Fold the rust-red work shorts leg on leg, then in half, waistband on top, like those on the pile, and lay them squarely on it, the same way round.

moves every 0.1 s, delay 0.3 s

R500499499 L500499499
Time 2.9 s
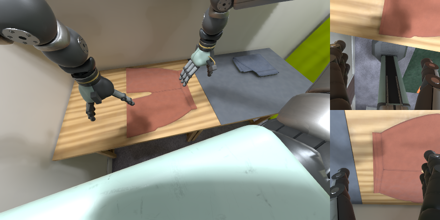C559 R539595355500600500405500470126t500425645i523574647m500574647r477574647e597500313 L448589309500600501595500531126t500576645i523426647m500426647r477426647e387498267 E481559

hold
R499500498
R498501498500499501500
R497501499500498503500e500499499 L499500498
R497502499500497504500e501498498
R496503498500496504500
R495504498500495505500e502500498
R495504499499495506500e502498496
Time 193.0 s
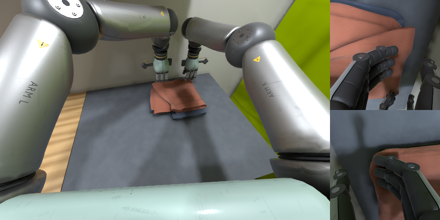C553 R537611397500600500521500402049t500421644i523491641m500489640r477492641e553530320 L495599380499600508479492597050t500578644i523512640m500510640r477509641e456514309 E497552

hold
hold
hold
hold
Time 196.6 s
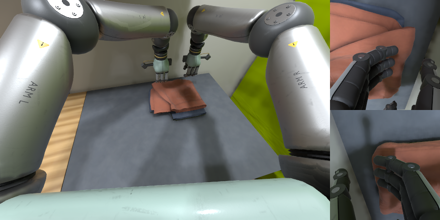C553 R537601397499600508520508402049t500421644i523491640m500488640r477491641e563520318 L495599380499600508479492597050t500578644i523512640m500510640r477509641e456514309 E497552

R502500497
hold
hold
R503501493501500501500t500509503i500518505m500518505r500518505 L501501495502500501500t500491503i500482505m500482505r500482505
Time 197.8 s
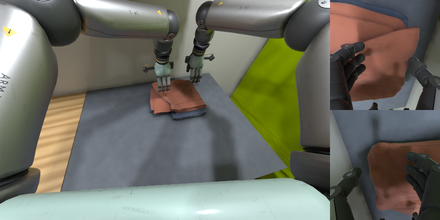C553 R539598390497599515521516403082t500447645i523547648m500547647r477549647e578515314 L496599375496598518479482596081t500553646i523454648m500454648r477454648e450510308 E497552

R508498478505500502500t500488500i500510500m500509500r500511500 L506498481508500503500t500511500i500490500m500490500r500488499
R508498477505500502500t500491501i500507500m500506501r500509500 L507498480507500502500t500510500i500489500m500490500r500492500
R508497477505500501500i500507500m500506500r500506500 L507498479507500502500t500507501i500492500m500493500r500494500
R509497476505500501500t500496500m500505500r500503500 L506497478507500502500t500503501m500496500r500496500
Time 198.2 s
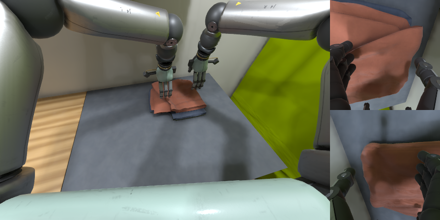C553 R541597382495597524520524405117t500432645i523566647m500567647r477568647e594514307 L499598367493595530480469593115t500566645i523434647m500433647r477433647e445505306 E497552

R510496475504500501500t500497499 L507496477507500502500t500503500
R510495474503500501500i500501500 L508495477506500501500
R510494473504500501500 L508494476506500502500t500502499
R510493473504500501500 L508493475506500502500
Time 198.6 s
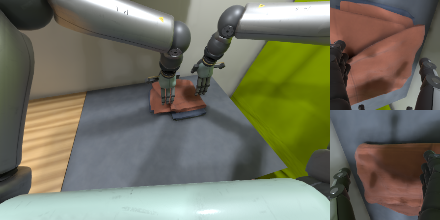C552 R545596372493595531520532407126t500426646i523574647m500574647r477574647e605514300 L501596359491591540481459589126t500573646i523426647m500426647r477426646e445501304 E497552

R511492473503500501500e515498484 L508492475506500502500e509486489
R511491472502500501500e513496485 L508491474504500501500e510482484
R511490471e511497486 L508490473e505485486
R510489471e509497487 L508488472e502486487
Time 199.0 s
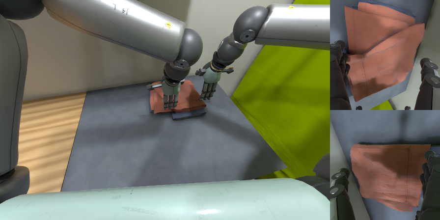C552 R548592361492593536519537409126t500425645i523574647m500574647r477574647e615514291 L504593349490587548482451585126t500575645i523426647m500426647r477426646e449496299 E497552

R510489472e508497487 L507487472e503482482
R510488473 L507486472e502482482
R510487473 L506486473e499487486
R509488475499500500500e505493486 L506487476499500500500
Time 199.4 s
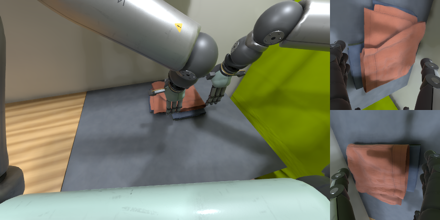C552 R552587349492592537519538410126t500425645i523574647m500574647r477574647e622513282 L506587337490586549482449584126t500575645i523426647m500426647r477426646e453488291 E497552

R509489477498499500500e502489485 L505488478498499500500
R508489478e501490487 L504488479497499500500
R507489479498500500500e501493491 L503489480497500499500
R507489480497500499500e500495495 L503489481497500499500
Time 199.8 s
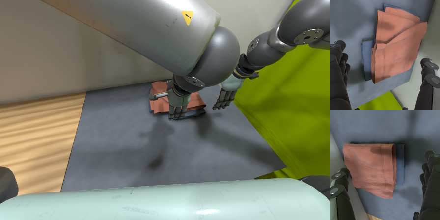C552 R556581338492593536520537409126t500425645i523574647m500574647r477574647e627512274 L508581327490587548482451585126t500575645i523426647m500426647r477426646e453482286 E497552

R506490482e499495496 L502490483497500500500
R505491483498500500500 L502491484497500500500
R505491484498500500500 L503491485
R505492486498500499500 L502492487498500500500
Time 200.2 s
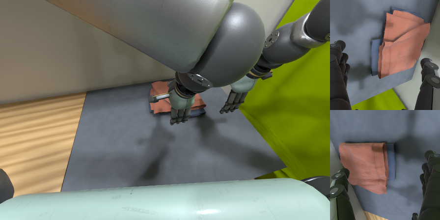C552 R559577330492594534520535408126t500425645i523574647m500574647r477574647e629511268 L509576319490589544481455587126t500575645i523426647m500426647r477426646e451480282 E497552

R504493487 L501493489498500500500
R504494489499500500500 L500495490498500500500
R503495491 L501496491498500499500
R503498495499500500500 L502497494
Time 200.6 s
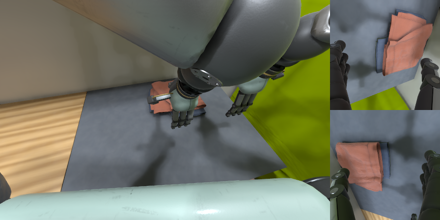C552 R560573324493595532520533408126t500425645i523574647m500574647r477574647e630511265 L509573313491590542481457588126t500575645i523426647m500426647r477426646e449478281 E497552

R502500497
hold
hold
hold
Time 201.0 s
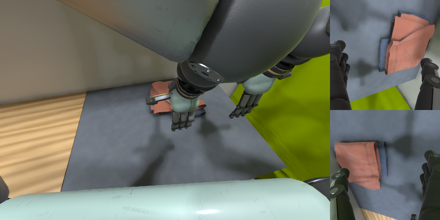C552 R561571322493595531520531407126t500425645i523574647m500574647r477574647e631511263 L509571311492591540481459589126t500575645i523426647m500426647r477426646e448478280 E497552

hold
L502501500
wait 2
L501500499
hold
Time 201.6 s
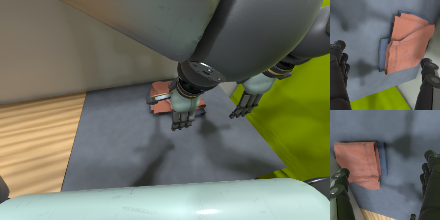C552 R561571322493595531520531407126t500425645i523574647m500574647r477574647e631511263 L509571311492591540480459589126t500575645i523426647m500426647r477426646e448478280 E497552

hold
hold
hold
hold
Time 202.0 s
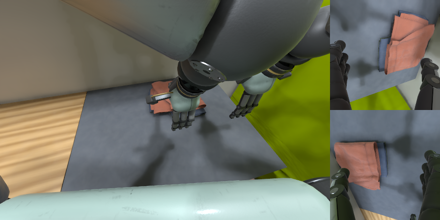C552 R561571322493595531520531407126t500425645i523574647m500574647r477574647e631511263 L509571311492591540481459589126t500575645i523426647m500426647r477426646e448478280 E497552

hold
hold
hold
hold
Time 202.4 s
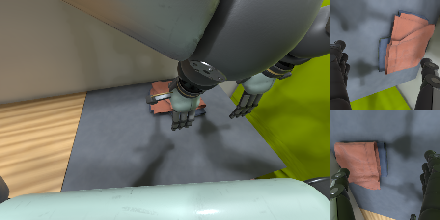C552 R561571322493595531520531407126t500425645i523574647m500574647r477574647e631511263 L509571311492591540481459589126t500575645i523426647m500426647r477426646e448478280 E497552

done
